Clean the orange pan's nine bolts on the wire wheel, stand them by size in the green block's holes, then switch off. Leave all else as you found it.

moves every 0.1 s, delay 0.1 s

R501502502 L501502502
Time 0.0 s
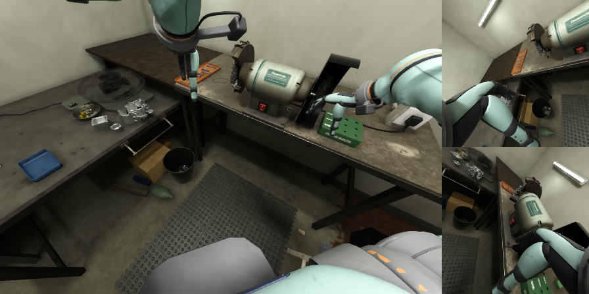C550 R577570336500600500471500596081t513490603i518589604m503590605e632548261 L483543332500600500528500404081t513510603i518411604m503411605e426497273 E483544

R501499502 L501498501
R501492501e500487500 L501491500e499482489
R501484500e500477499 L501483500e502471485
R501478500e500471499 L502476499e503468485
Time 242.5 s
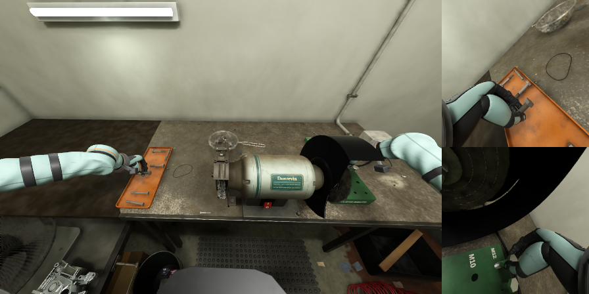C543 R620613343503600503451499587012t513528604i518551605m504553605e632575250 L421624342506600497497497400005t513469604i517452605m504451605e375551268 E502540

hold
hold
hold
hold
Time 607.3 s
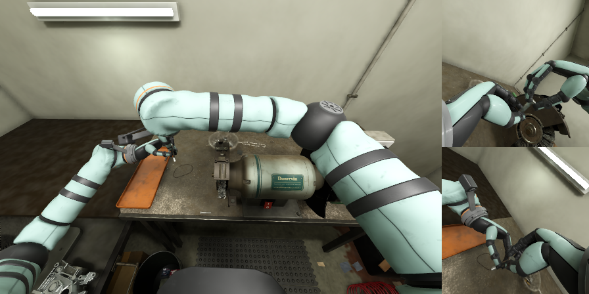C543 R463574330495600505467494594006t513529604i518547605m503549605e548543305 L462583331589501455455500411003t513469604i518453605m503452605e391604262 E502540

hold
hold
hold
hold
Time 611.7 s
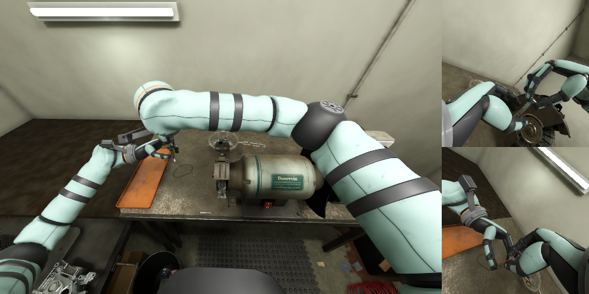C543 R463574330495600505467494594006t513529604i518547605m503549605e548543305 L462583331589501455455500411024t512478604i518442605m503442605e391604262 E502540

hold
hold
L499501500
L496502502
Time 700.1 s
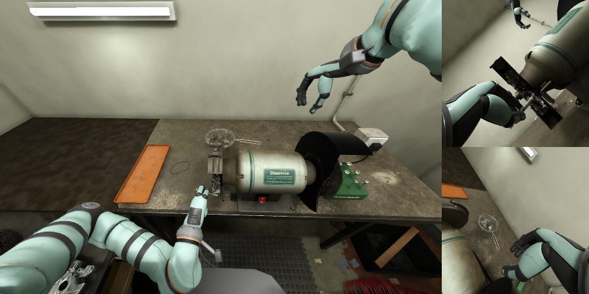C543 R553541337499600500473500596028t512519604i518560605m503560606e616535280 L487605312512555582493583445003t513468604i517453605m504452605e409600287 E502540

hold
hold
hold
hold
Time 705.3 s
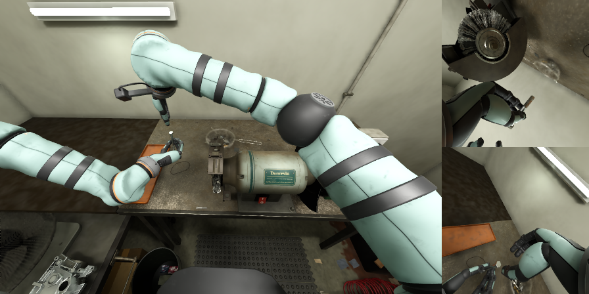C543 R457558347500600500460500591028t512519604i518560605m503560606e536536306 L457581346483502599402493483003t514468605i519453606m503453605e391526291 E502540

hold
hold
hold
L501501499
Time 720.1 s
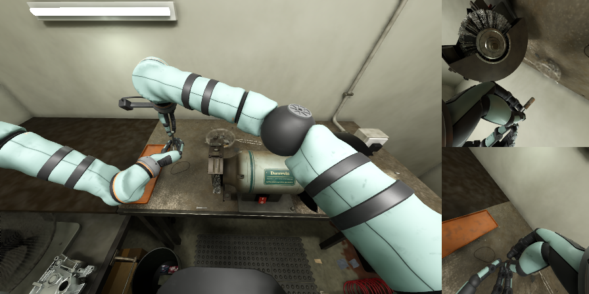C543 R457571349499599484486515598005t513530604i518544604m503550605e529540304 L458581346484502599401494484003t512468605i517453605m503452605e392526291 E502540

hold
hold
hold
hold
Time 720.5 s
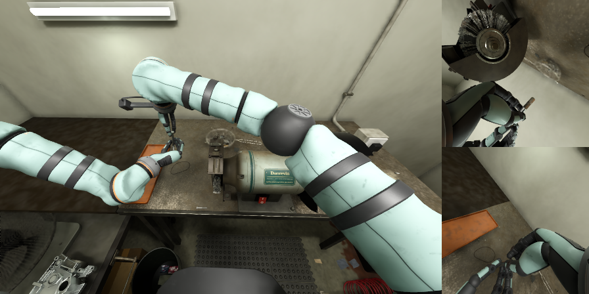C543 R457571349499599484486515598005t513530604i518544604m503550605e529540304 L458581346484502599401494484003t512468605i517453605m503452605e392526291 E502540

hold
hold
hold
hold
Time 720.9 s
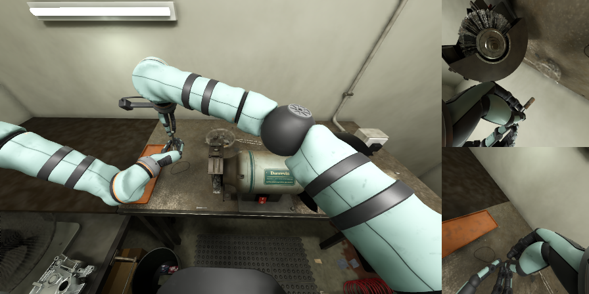C543 R457571349499599484486515598005t513530604i518544604m503550605e529540304 L458581346484502599401494484003t512468605i517453605m503452605e392526291 E502540

hold
Lt502488495i500508497m501504498
Lt501496499i500502499m500501499
Lt500501500i500499500m500499500
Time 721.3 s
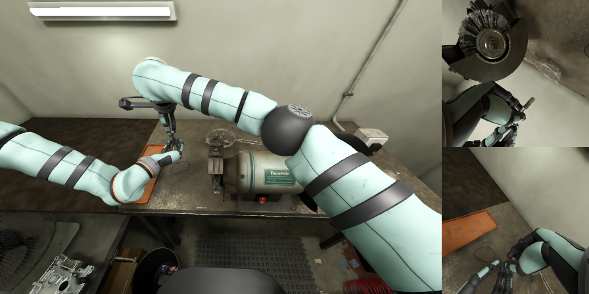C543 R457571349499599484486515598005t513530604i518544604m503550605e529540304 L458581346484502599401494484003t512468605i517453605m503452605e392526291 E502540

Lt500501500i500498500m500498500
Lt500502500i500498500m500498500
Lt500502500i500498500m500497500
Lt500506500i500494500m500494501
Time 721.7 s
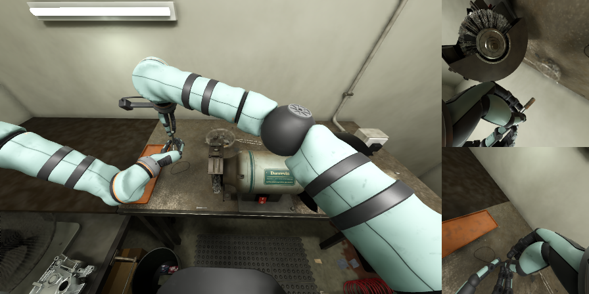C543 R457571349499599484486515598005t514530604i518544605m503549604e529540304 L458581346484502599401494484007t512470605i517451605m503451605e391526291 E502540

Lt501511500i500489500m500489501
Lt501513499i500487500m500488500
Lm500492500
Li501495500
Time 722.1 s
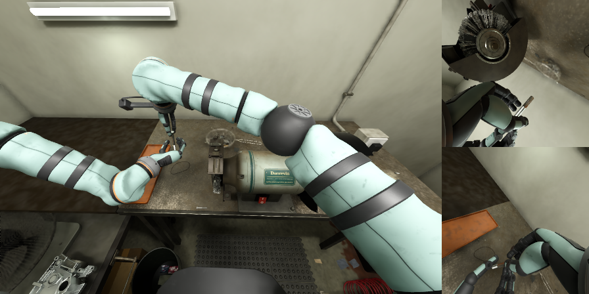C543 R457571349499599484486515598004t514530604i518544605m503549604e529540304 L458581346484503599401494484026t513479605i517442605m503441606e391526291 E502540

Lt500502500
hold
Rt498508497
Lm501500500
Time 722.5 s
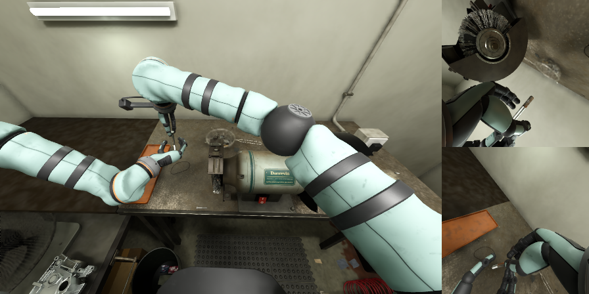C543 R457571349499599484486515598004t514530604i518544605m503549604e529540304 L458581346484503599401494484036t513485604i518437605m503437605e391526291 E502540

hold
hold
hold
hold
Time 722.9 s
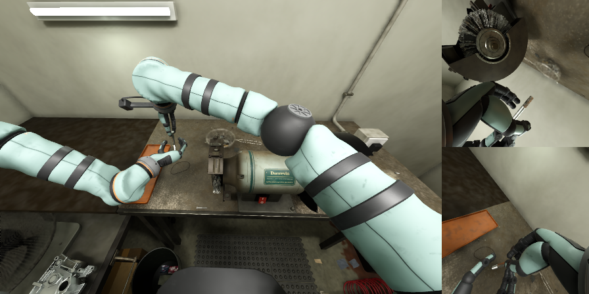C543 R457571349499599484486515598004t513530604i518544605m503549604e529540304 L458581346484503599401494484036t513485604i518437605m504437605e391526291 E502540

hold
hold
hold
hold
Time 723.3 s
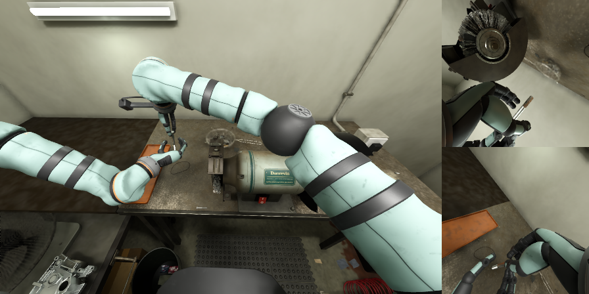C543 R457571349499599484486515598004t513530604i518544605m503549604e529540304 L458581346484503599401494484036t513485604i518437605m504437605e391526291 E502540

hold
hold
hold
hold
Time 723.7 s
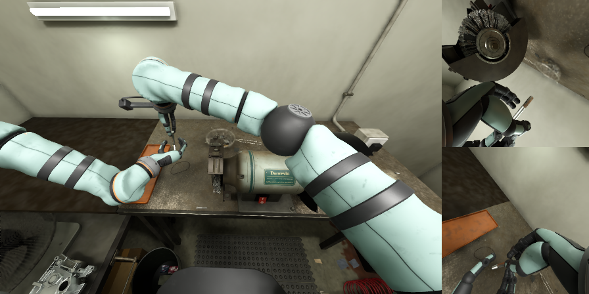C543 R457571349499599484486515598004t513530604i518544605m503549604e529540304 L458581346484503599401494484036t513485604i518437605m504437605e391526291 E502540

hold
hold
hold
hold
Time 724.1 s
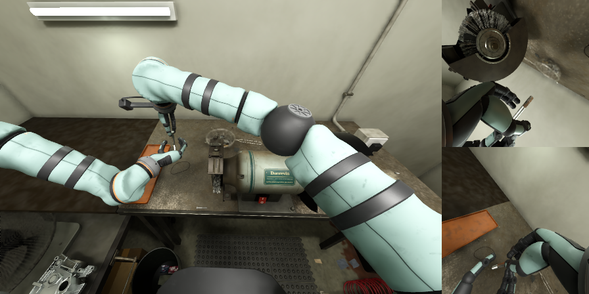C543 R457571349499599484486515598004t513530604i518544605m503549604e529540304 L458581346484503599401494484036t513485604i518437605m504437605e391526291 E502540

hold
hold
hold
hold
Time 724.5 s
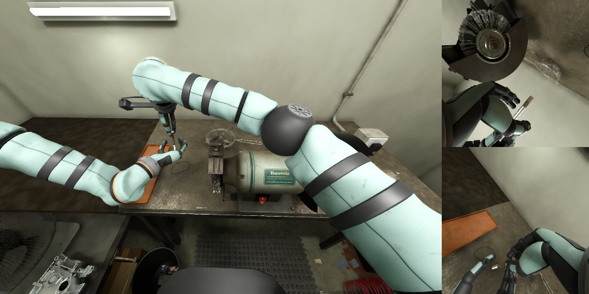C543 R457571349499599484486515598004t513530604i518544605m503549604e529540304 L458581346484503599401494484036t513485604i518437605m504437605e391526291 E502540

hold
hold
hold
hold
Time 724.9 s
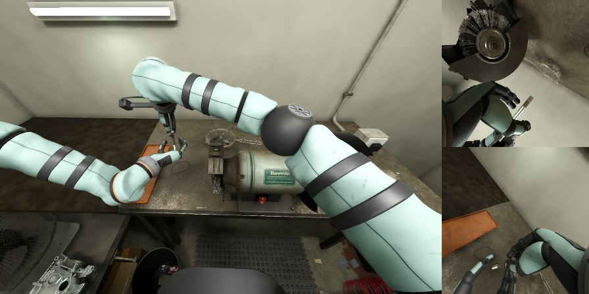C543 R457571349499599484486515598004t513530604i518544605m503549604e529540304 L458581346484503599401494484036t513485604i518437605m504437605e391526291 E502540

hold
hold
hold
hold
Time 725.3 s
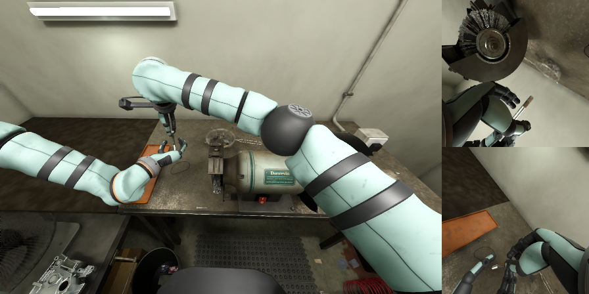C543 R457571349499599484486515598004t513530604i518544605m503549604e529540304 L458581346484503599401494484036t513485604i518437605m504437605e391526291 E502540

hold
hold
hold
hold
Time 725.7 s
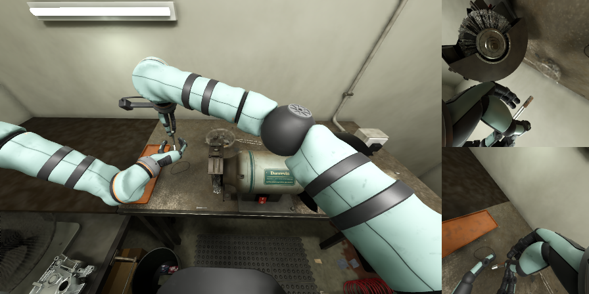C543 R457571349499599484486515598004t513530604i518544605m503549604e529540304 L458581346484503599401494484036t513485604i518437605m504437605e391526291 E502540

hold
hold
hold
hold
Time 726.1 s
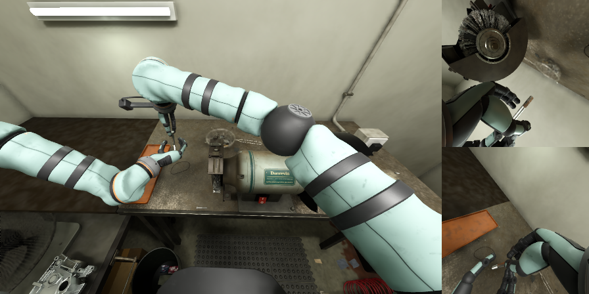C543 R457571349499599484486515598004t513530604i518544605m503549604e529540304 L458581346484503599401494484036t513485604i518437605m504437605e391526291 E502540

hold
hold
hold
hold
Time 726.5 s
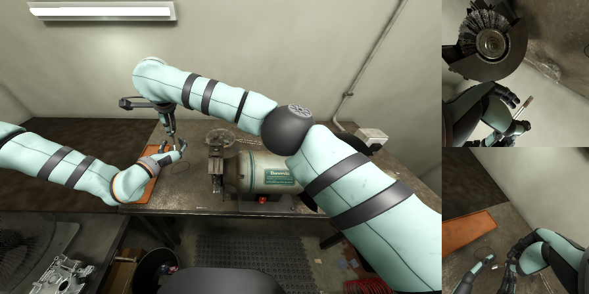C543 R457571349499599484486515598004t513530604i518544605m503549604e529540304 L458581346484503599401494484036t513485604i518437605m504437605e391526291 E502540

hold
hold
hold
hold
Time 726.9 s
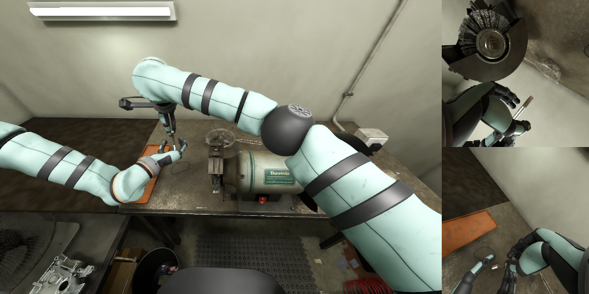C543 R457571349499599484486515598004t513530604i518544605m503549604e529540304 L458581346484503599401494484036t513485604i518437605m504437605e391526291 E502540

hold
hold
hold
hold
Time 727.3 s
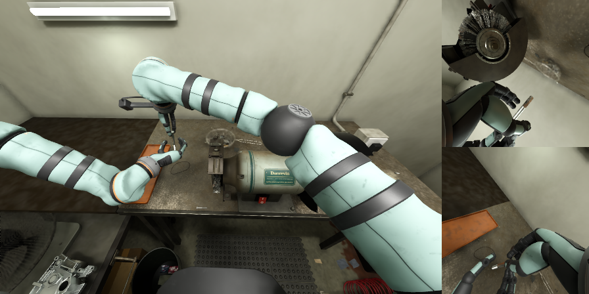C543 R457571349499599484486515598004t513530604i518544605m503549604e529540304 L458581346484503599401494484036t513485604i518437605m504437605e391526291 E502540

hold
hold
hold
hold
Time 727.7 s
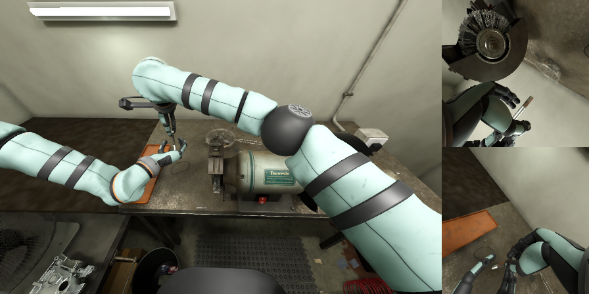C543 R457571349499599484486515598004t513530604i518544605m503549604e529540304 L458581346484503599401494484036t513485604i518437605m504437605e391526291 E502540

hold
hold
hold
hold
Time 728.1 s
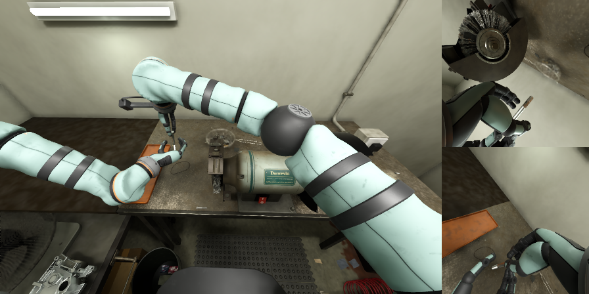C543 R457571349499599484486515598004t513530604i518544605m503549604e529540304 L458581346484503599401494484036t513485604i518437605m504437605e391526291 E502540

hold
hold
hold
hold
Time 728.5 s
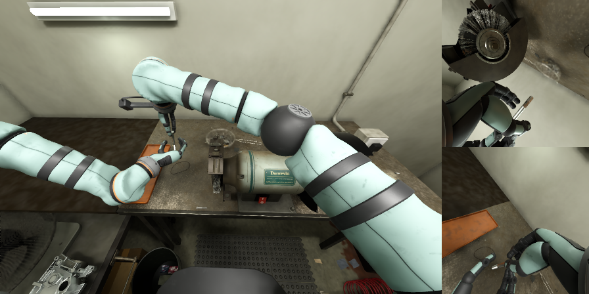C543 R457571349499599484486515598004t513530604i518544605m503549604e529540304 L458581346484503599401494484036t513485604i518437605m504437605e391526291 E502540

hold
hold
hold
hold
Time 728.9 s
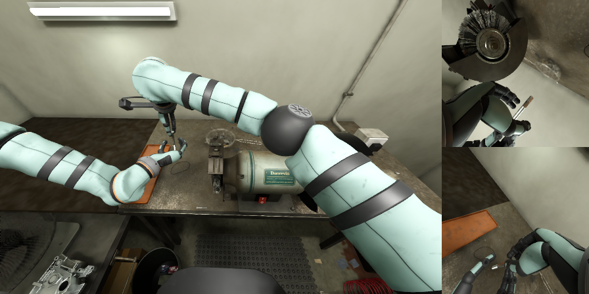C543 R457571349499599484486515598004t513530604i518544605m503549604e529540304 L458581346484503599401494484036t513485604i518437605m504437605e391526291 E502540

hold
hold
R501496498 L501504498
R501491498 L501507497e495503497
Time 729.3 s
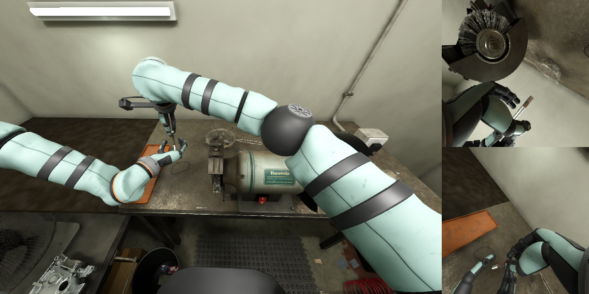C543 R457571349499599484486515598004t513530604i518544605m503549604e529540304 L458581346484503599401494484036t513485604i518437605m504437605e391526291 E502540

R502483499 L501510492499500499500e493508496
R503475498501498500500 L501512487498501497500e488511493
R510468495503495500500 L499516485494503493500e484511488
R518464493505491501500 L496519485491505490500e483508484
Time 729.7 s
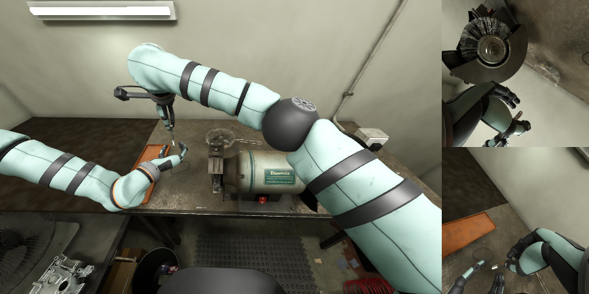C543 R457564349499599485485515598004t513530604i518544605m503549604e528535303 L458584343485505599401496485036t513485604i518437605m504437605e389531290 E502540

R528461491507487501500 L493521486488507486500e479508477
R537462490508484500500t498510497i499496499 L491521486485508483500e476507471
R544469492507486500500t498511496i499495498m501494497 L490521486484509481500e479503472
R550476496505490500500t498512496 L490521487484509481500e483499476
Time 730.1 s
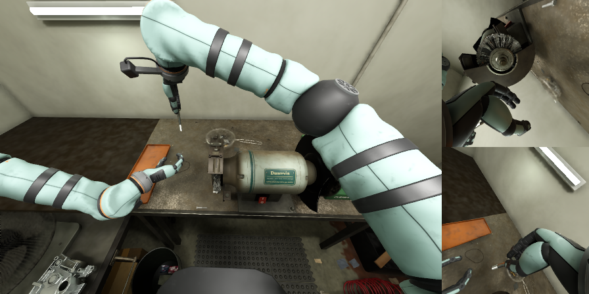C543 R469547346500600495467505594004t513530604i518544605m503549604e544530306 L455593337497524597401514493036t513485604i518437605m504437605e380538282 E502540

R555486502503495500500t499512496 L493521486484510482500e487501480
R559494506i500497499m500493497 L498521484484511483500e491502486
R561499508499502499500 L503521482484512484500e496502494
R562500508499504499500 L508520481484513484500e498505499
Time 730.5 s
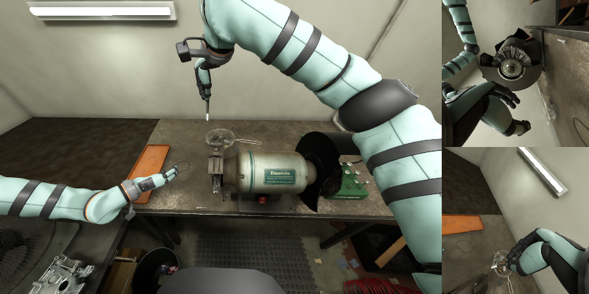C543 R492540347499600501458499591002t512531604i517541603m504550605e567531307 L453603330521545587408540501036t513485604i518437605m504437605e375541275 E502540

R562500509499504500500i500499500m500490496 L512519479485514485500e501507505
R561500509499504500500 L515518478487514487500
R561501509500504499500 L520516477493514491500
R561500508500503499500i499495498m501492497 L524513476500514495500
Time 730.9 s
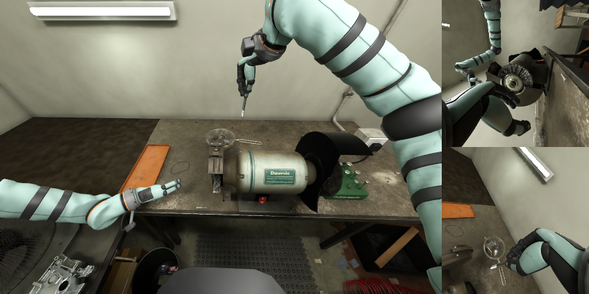C543 R519539351499600500464499593002t512532604i518542604m503550605e587534303 L459611321548555569420560507036t513485604i518437605m504437605e376546278 E502540

R561500508500503499500 L529509474509513500500
R561500507m502491496e527506483 L534505474516512504500
R561501505 L537504473520511506500
R560502503 L537503473522511507500e517507519
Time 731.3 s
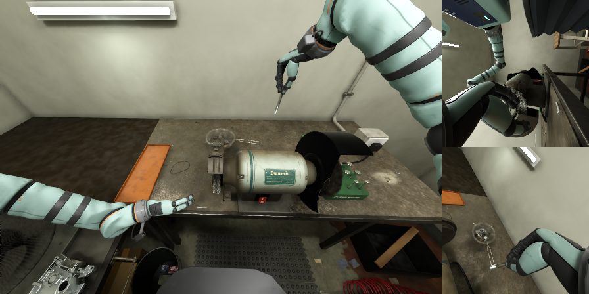C543 R545538355500600501467499594001t512532604i517540604m503550605e602538294 L472615310561547563425559529036t513485604i518437605m504437605e381553285 E502540

R560502501500498500500 L537503473522511507500
R560502499500496500500 L537504475522511508500
R560502498500496499500 L540504479521509509500
R560502499500496499500e510501489 L545504483519505510500e532512523
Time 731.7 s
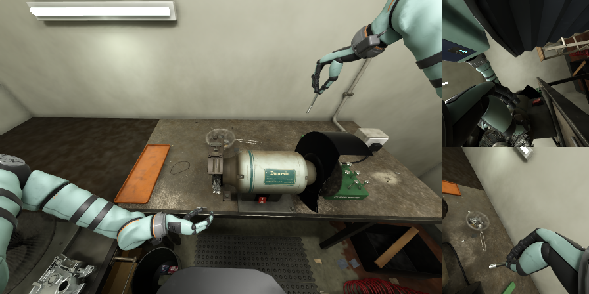C543 R572539356499600501464499593001t512531604i517540603m504550605e613542285 L488616299567532566426536557036t513485604i518437605m504437605e389560293 E502540

R559503499500496499500 L550505489517500512500e545513528
R557505497500496499500 L554506495516495514500e558512530
R549511492500496499500t501511496 L555509499513490514500e568514526
R539520485500496499500 L553512503510486514500e570517517
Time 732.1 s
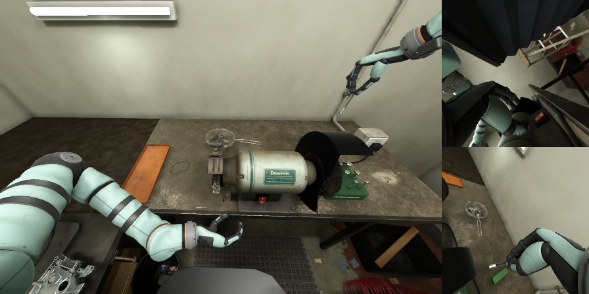C543 R599540356500600501458499591001t512531604i517540603m504550605e618544279 L510617294563525573423506564036t513485604i518437605m504437605e409569304 E502540

R526531476500497499500 L545514506507483512500e562522506
R514540470501498499500t500506498i500500499m500492496 L537513507504483508500e550524498
R506546466501498498500t500507498i500499499 L525510506503486505500e534518495
R502549464500498498500t501509497i500498499m500491496 L514507504502490503500
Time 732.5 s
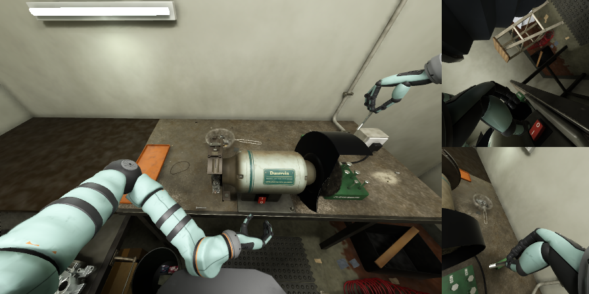C543 R611553347501600502454499589001t513531604i517540603m504550605e626552266 L530622297541525588412486545036t513485604i518437605m504437605e436581307 E502540

R500551466500498499500t501511497i500497499 L505504502
R498553469t501511496m500491496e507525465
R497553475e502530473
R496551480 L499501501
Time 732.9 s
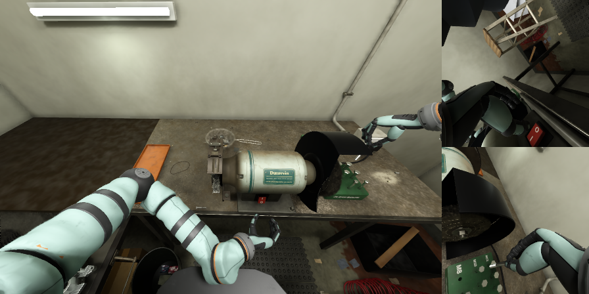C543 R613575333503600503452499588001t513531604i517540603m504550605e632563246 L534624298533525591409483537036t513485604i518437605m504437605e441586305 E502540

R496545486t500508497i500498499
R497539491t500506498i500499500m500493497
R498531496
R498524499
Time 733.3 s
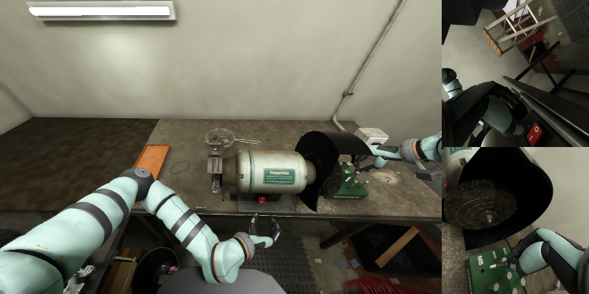C543 R612594327502600503452499588001t513531604i517540603m503550605e630576238 L534624299533525591409483537036t513485604i518437605m504437605e441585305 E502540

R498517499t500507498
R499510499
hold
hold
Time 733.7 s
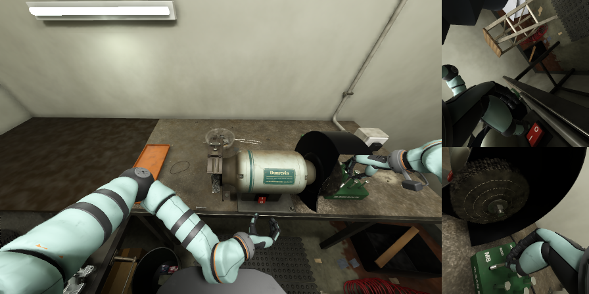C543 R612602327502600502452499588002t513531604i517540604m503550605e629581237 L534624299532525591409483537036t513485604i518437605m504437605e441585305 E502540

hold
hold
R498500499
R497500499 L498501499
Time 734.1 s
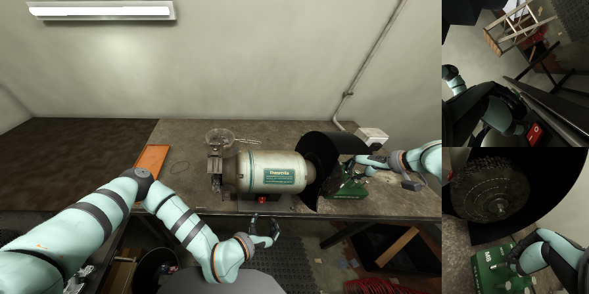C543 R612602327502600502452499588002t513531604i517540604m503550605e629581237 L534624299532525591409483537036t513485604i518437605m504437605e441585305 E502540

Re500498504
hold
hold
hold
